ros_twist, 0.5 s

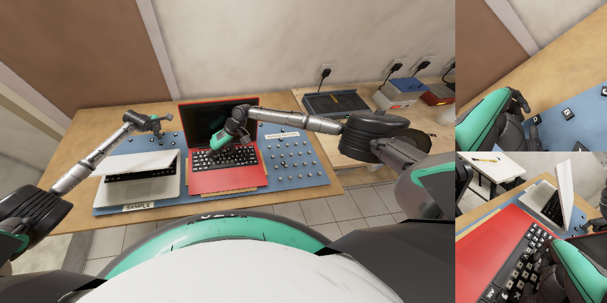R 407 -28 890, -10 -14 -99, -10 99 -13, 27, tips 16 18 106, 16 76 108, 6 43 74, -10 40 66, -22 39 59. L 577 257 880, 0 0 -100, -99 -16 0, 14, tips 17 -27 106, 17 -68 108, 7 -44 74, -10 -41 66, -21 -39 60. Base. Head -7 58. Camera 72 -8 1465, 53 -6 -85, -11 -99 0

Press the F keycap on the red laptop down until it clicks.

right_twist: {linear: {x: 0.000, y: -0.001, z: -0.047}, angular: {x: 0.00, y: 0.00, z: 0.00}}
right_gripper: {position: 0.027}
right_thumb: {thumb_x: 0.000, thumb_y: 0.000, thumb_z: 0.000}
right_index: {index_x: -0.001, index_y: 0.002, index_z: 0.003}
right_middle: {middle_x: 0.000, middle_y: 0.000, middle_z: 0.000}
right_ring: {ring_x: 0.000, ring_y: 0.000, ring_z: 0.000}
right_little: {little_x: 0.000, little_y: 0.000, little_z: 0.000}
left_twist: {linear: {x: 0.000, y: 0.000, z: -0.001}, angular: {x: 0.01, y: 0.00, z: 0.01}}
left_gripper: {position: 0.014}
left_thumb: {thumb_x: 0.000, thumb_y: 0.000, thumb_z: 0.000}
left_index: {index_x: 0.000, index_y: 0.000, index_z: 0.000}
left_middle: {middle_x: 0.000, middle_y: 0.000, middle_z: 0.000}
left_ring: {ring_x: 0.000, ring_y: 0.000, ring_z: 0.000}
left_little: {little_x: 0.000, little_y: 0.000, little_z: 0.000}
cmd_vel: {linear: {x: 0.000, y: 0.000}, angular: {z: 0.000}}
head: {pan: 0.00, tilt: 0.00}
